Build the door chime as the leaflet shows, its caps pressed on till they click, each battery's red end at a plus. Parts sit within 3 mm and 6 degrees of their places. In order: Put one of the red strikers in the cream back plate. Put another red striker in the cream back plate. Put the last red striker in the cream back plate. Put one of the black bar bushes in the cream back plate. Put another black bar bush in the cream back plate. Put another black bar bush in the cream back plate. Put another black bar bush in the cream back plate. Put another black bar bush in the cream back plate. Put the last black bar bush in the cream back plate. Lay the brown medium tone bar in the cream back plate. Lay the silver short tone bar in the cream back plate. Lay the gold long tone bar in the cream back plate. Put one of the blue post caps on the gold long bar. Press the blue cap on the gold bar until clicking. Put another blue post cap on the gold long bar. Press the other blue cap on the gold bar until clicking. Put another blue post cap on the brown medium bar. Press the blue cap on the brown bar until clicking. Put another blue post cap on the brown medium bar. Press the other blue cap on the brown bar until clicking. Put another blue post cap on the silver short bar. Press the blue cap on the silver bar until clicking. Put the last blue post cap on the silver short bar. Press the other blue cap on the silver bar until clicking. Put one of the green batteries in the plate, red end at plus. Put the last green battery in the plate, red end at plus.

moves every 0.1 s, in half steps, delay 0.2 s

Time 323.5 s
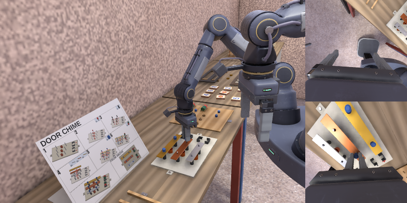C522 R525651492500600500459500591014e567533523 L554577381500600500501500600110e632508375

R502506501
hold
hold
R502498501500500500510
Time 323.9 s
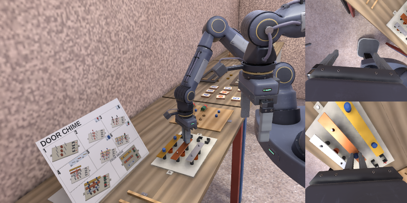C522 R525653492500600500459500591014e565534523 L554577381500600500501500600110e632508375

R502498501500500500507
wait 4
R502498501
R502488501
R502478501
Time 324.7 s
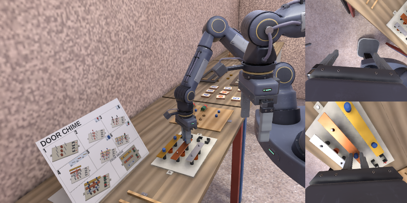C522 R525653492500600500459500591021e565534523 L554577381500600500501500600110e632508375

R503480499
R503486499
hold
hold
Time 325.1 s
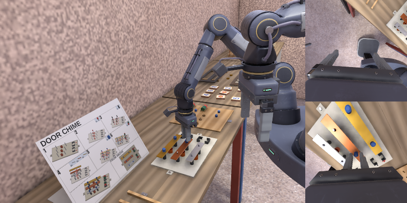C522 R526649491500600500459500591021e567532523 L554577381500600500501500600110e632508375

R502500501500500500479
hold
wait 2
R502498501
hold
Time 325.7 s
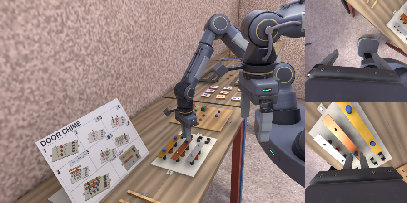C522 R526649491500600500459500591021e567532523 L554577381500600500501500600110e632508375

hold
R502504501
R502510501
R502512501e492512505
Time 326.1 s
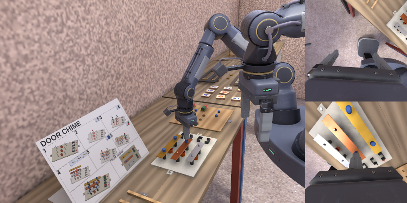C522 R526649491500600500459500591000e567532523 L554577381500600500501500600110e632508375

R502516501
R502522501
R502524501
hold
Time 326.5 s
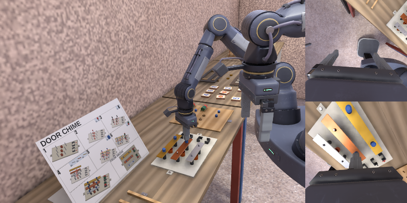C522 R526650491500600500459500591000e566533524 L554577381500600500501500600110e632508375

R501526503
hold
hold
R502504501
R504486506500500500529
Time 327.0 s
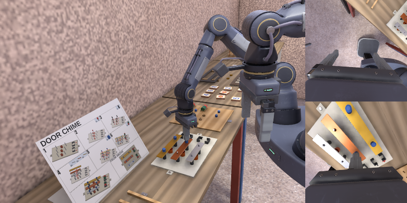C522 R525650491500600500459500591000e566533524 L555577381500600500501500600110e631508375

R518468526
R538460551
R554472572
R559486585
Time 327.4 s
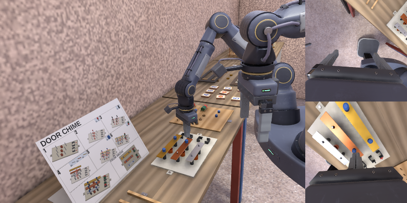C522 R528646495500600500459500591007e569531526 L554577380500600500501500600110e632509375

R562494590
R563498591
R565500592
R566500594
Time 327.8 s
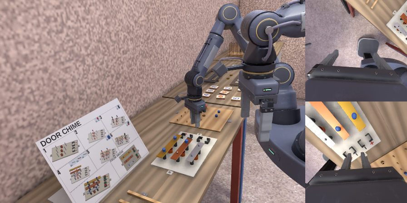C522 R542643516499600500459500591029e585522538 L554577381500600500501500600110e632508375

R563500591
R563498591
R564498589
R564500589
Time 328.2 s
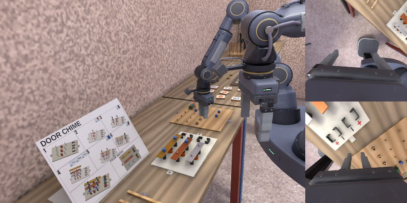C522 R555643534500600500459500591029e595520544 L554577381500600500501500600110e632508375

R565502592
R565504594
R562514590
R557528580
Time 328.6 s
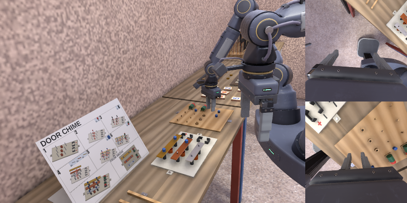C522 R570644557499600500459500591029e610518550 L554577381500600500501500600110e631508375

R539538554
R520538527
R507526509
R502508501500500500500
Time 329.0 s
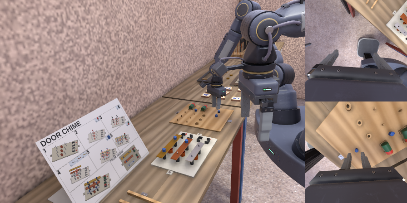C522 R579650569500600500459500591029e611521555 L554577381500600500501500600110e632508375

hold
hold
hold
hold
hold
